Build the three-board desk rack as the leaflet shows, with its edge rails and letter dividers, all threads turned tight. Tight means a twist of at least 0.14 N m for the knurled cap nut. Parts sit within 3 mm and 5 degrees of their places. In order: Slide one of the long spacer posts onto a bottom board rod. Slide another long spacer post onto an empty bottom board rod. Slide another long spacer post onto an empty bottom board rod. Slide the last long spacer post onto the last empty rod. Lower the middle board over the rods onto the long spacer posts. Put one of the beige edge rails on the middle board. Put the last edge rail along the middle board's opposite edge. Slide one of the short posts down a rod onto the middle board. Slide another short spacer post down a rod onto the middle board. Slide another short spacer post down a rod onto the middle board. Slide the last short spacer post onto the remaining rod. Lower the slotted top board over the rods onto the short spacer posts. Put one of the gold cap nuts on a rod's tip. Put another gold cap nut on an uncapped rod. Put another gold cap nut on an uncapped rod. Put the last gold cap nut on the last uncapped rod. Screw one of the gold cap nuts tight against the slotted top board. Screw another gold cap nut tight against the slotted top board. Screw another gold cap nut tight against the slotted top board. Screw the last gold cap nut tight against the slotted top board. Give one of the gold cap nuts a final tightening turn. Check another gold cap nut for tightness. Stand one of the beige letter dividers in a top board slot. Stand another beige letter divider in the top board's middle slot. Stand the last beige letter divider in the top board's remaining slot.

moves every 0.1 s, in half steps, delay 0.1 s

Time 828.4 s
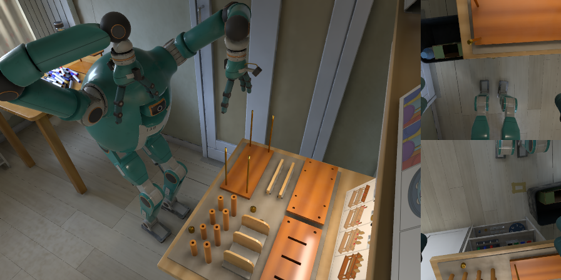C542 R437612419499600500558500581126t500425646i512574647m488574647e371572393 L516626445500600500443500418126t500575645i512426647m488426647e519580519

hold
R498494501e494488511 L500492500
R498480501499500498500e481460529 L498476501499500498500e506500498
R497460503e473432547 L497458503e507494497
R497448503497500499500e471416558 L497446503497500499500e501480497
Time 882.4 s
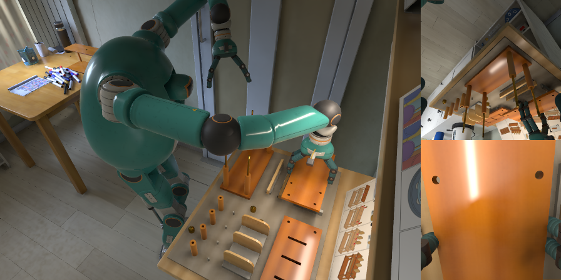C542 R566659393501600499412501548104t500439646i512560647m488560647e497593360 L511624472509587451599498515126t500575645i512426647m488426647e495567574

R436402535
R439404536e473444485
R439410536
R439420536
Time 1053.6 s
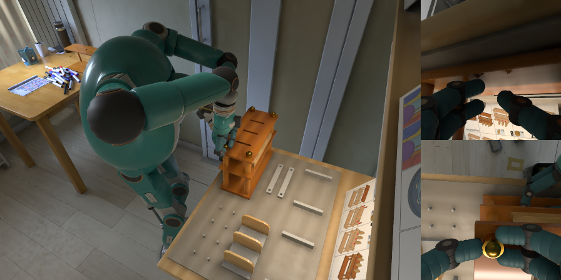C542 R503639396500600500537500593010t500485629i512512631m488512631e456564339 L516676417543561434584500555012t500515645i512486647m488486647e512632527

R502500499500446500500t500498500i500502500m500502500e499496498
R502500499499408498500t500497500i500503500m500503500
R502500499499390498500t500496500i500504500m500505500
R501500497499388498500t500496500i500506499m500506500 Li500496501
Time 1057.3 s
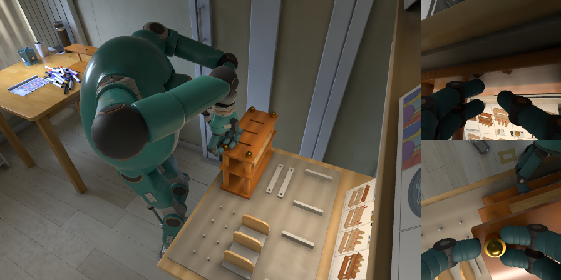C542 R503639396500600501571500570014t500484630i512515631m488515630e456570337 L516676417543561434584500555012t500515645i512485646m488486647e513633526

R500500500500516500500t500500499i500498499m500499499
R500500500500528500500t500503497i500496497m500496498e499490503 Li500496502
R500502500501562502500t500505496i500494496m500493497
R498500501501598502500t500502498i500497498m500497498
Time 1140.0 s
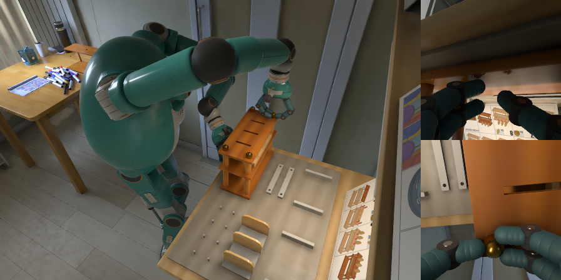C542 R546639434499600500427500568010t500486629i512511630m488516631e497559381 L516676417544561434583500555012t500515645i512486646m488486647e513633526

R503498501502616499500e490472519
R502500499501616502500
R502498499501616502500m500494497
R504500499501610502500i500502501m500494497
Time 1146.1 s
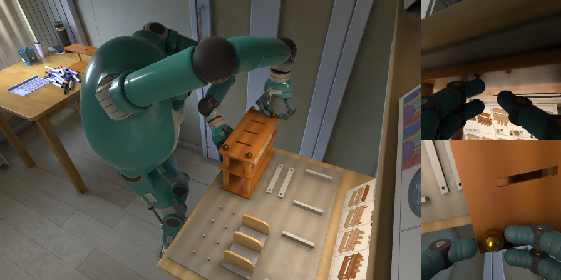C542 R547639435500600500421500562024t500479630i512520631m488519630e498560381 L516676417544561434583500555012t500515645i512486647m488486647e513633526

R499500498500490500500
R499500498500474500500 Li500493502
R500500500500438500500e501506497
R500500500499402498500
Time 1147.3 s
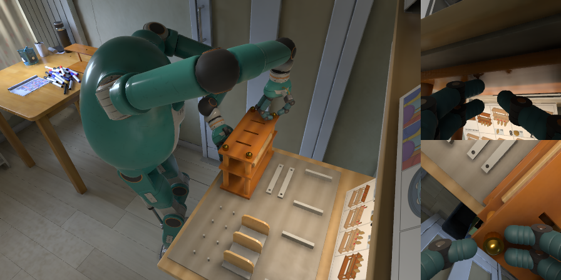C542 R546639435500600500404500470022t500480630i512519631m488519630e499565378 L516676417544561434583500555012t500515645i512486646m488486647e513633526

R500502504500504500500t500505500i500495500
R500500500500506500500t500503500i500498500m500495500
R500500500500510500500t500503500i500500499m500495500
R502500499500516500500t500503500
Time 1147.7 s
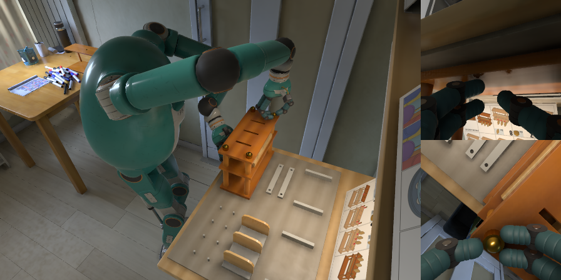C542 R546639436500600500403500475013t500485630i512516631m488513630e499565379 L516676417544561434583500555012t500515645i512486646m488486647e513633526

R502500499500540500500t500503500m500497500
R502500499501566502500t500502497i500495498m500498498e497484508
R502500499501580502500t500505495i500492497m500495497
R503500497500582500500t500506495i500492497
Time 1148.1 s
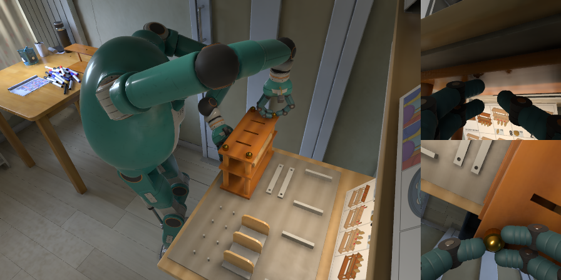C542 R547639436499600500401499516009t500486629i512516630m488509629e499563380 L516676417544561434583500555012t500515645i512486646m488486647e513633526

R503498497502582499500t500504497i500494498m500498499
R502498499502574499500t500506498i500492497m500496499 Li500494503
R502500499500548500500t500507497i500491496m500495498
R502500499t500508496i500490495m500495497
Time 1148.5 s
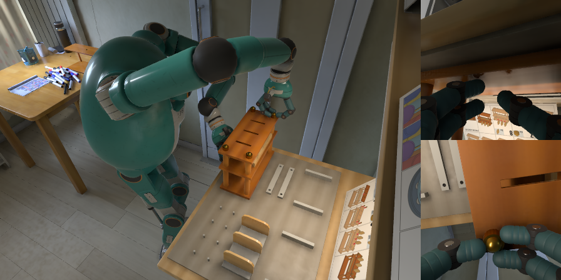C542 R547639435500600500421501562008t500487629i512516631m488507628e498560381 L516676417544561434583500555012t500515645i512486647m488486647e513633526

Rt500509495i500489495m500496498
Ri500488495
Rt500507496i500490496m500498499
Rt500502499i500497499m500499500
Rt500499500i500501500m500502501 Li500493502
Rt500497500i500502500m500503501
Rt500496500i500504500m500505501
Rt500495500i500505499m500506500
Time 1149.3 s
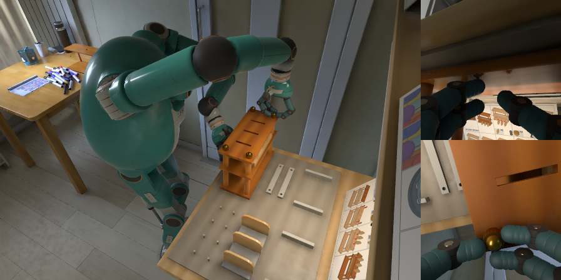C542 R547639435500600500422500563010t500485629i512518631m488507628e498560381 L516676417544561434583500555012t500515645i512486647m488486647e513633526

Rt500495500i500505499m500512501
Ri500501499m500510501
Ri500498500m500507502
hold
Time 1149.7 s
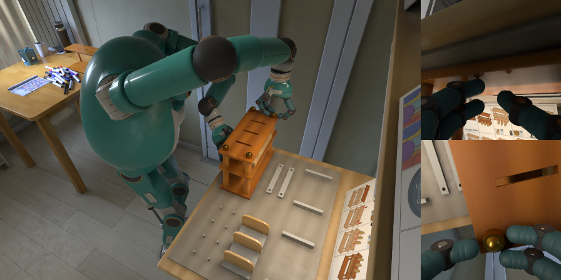C542 R547639435500600499422500563022t500480629i512522630m488518629e498560381 L516676417544561434583500555012t500515645i512486647m488486647e513633526

hold
Rm500501501
R499500498500496500500
R499500498500488500500
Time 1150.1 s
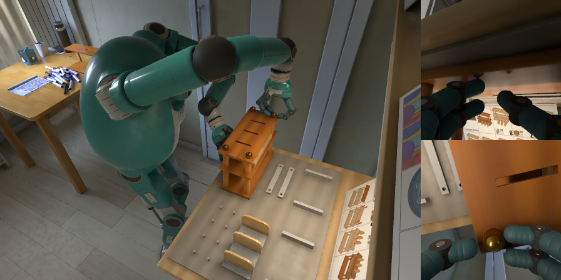C542 R547639435500600499422501562023t500480629i512520631m488519630e498560381 L516676417544561434583500555012t500515645i512486647m488486647e513633526

R499500498500476500500
R500500500500440500500
R498500501500404500500e503514490
R500502500499386498500
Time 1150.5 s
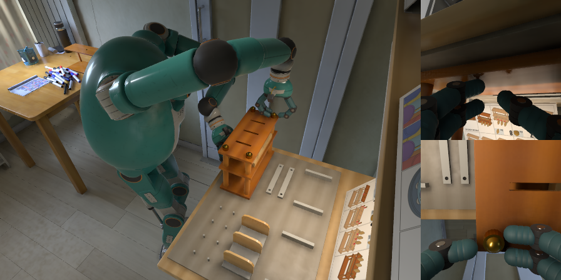C542 R547639435500600500403500524023t500480629i512519631m488519631e499562380 L516676417544561434583500555012t500515645i512486647m488486647e513633526

R500500500499392498500 Li500494502
R500502500500432500500
R500500500500474500500
hold
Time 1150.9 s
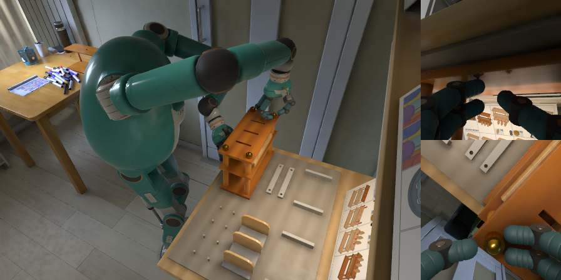C542 R547639435500600500404500473023t500480629i512519631m488519631e499565378 L516676417544561434583500555012t500515645i512486647m488486647e513633526

hold
R499502503t500504501i500496500m500496500
R500502504500502500500t500505501i500495500m500495500
R500502504500504500500i500495500m500495500
R501500502500506500500t500504500i500495500m500495500
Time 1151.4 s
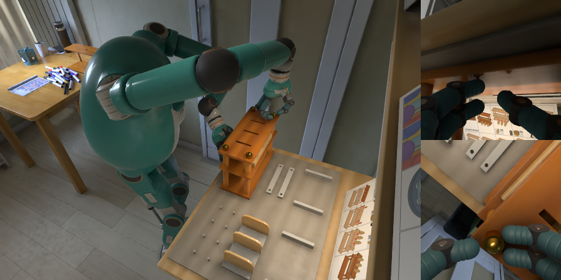C542 R546639436500600500404500473016t500483630i512517631m488516631e499565378 L516676417544561434583500555012t500515645i512486647m488486647e513633526

R503500501500508500500i500500499m500495500
R503500501500516500500t500503500
R503500501500540500500t500501498i500496498m500498499
R502500499501566502500t500507495i500490496m500494496
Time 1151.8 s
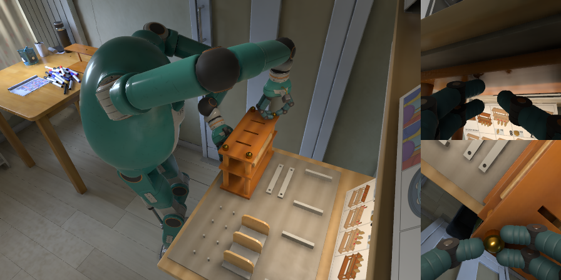C542 R546639436500600500401500484011t500486630i512517631m488511631e499564379 L516676417544561434583500555012t500515645i512486646m488486647e513633526

R504500499501578502500t500508493i500488495m500493495e495482510
R504500499502580499500t500506496i500490496m500496497
R504500499502578499500t500505497m500499500
R504500499503574501500t500506497i500490496m500497500
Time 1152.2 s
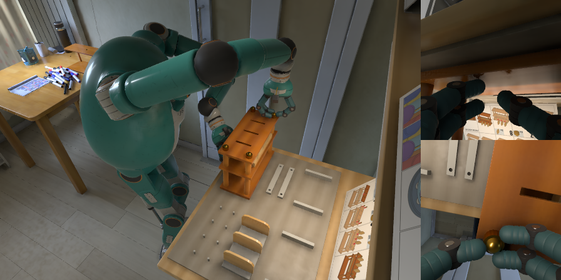C542 R547639435500600500408500539008t500487628i512515631m488509628e498561380 L516676417544561434583500555012t500515645i512486646m488486647e513633526

R504500500500548500500t500508496i500489495m500495498 Li500493502
Rt500509495i500489494m500493497
Ri500487493
Rt500510494
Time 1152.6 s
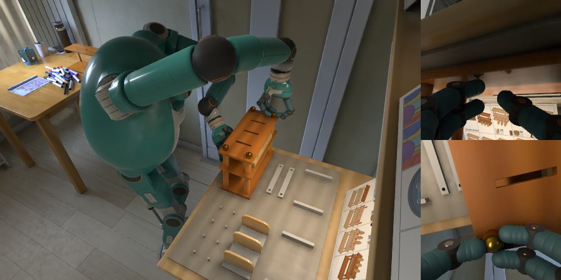C542 R547639435500600500422500563008t500487629i512515631m488508628e498560381 L516676417544561434583500555012t500515645i512486646m488486647e513633526

Rt500507496i500490495m500497499
Rt500502499i500496499m500499500
Rt500499500i500501500m500501500 Li500493503
Rt500498500i500502500m500502500
Rt500496500i500504500m500504500
Rt500495500i500504499m500505500
Rt500495500i500505499m500509501
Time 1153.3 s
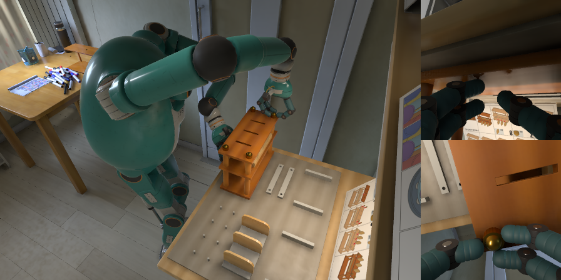C542 R547639435500600500422500563013t500484629i512518632m488510629e498560381 L516676417544561434583500555012t500515645i512486647m488486647e513633526

Ri500502499m500508501
Rt500498501i500500499m500506502
Rm500504501
Ri500499500m500502501
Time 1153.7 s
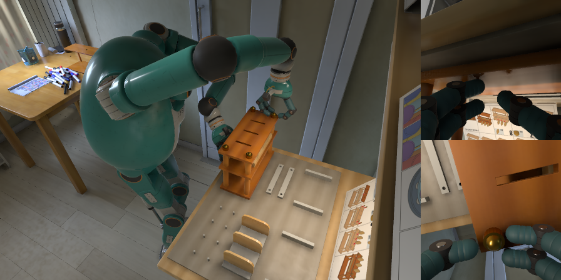C542 R547639435500600500422501563023t500480629i512521631m488518630e498560381 L516676417544561434583500555012t500515645i512486647m488486647e513633526

hold
R500498500501498502500 Li500494502
R500488500500488500500
R500478500500472500500
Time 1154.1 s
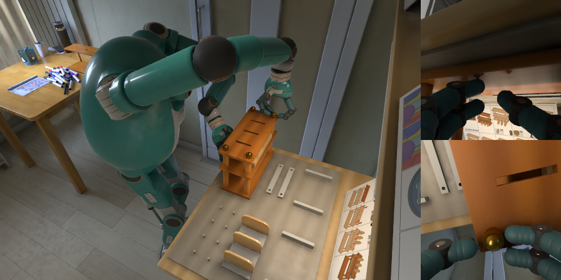C542 R547638435500600500420500560024t500479630i512520631m488519631e498560381 L516676417544561434583500555012t500515645i512486647m488486647e513633526

R500472500500438500500
R501472502500404500500
R495478504499390498500e500506494
R488482509499386498500
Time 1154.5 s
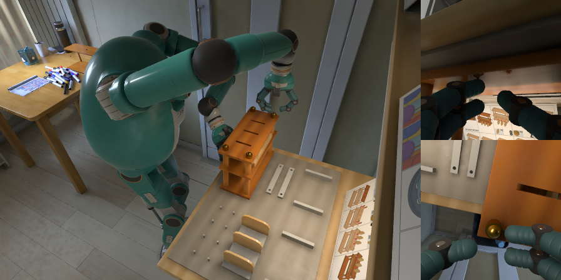C542 R547632436500600500400500503024t500479630i512520631m488519631e498561379 L516676417544561434583500555012t500515645i512486647m488486647e513633526

R479486512499384498500
R475494514497386499500
R473492515499386498500
R472494515500386500500e502508493
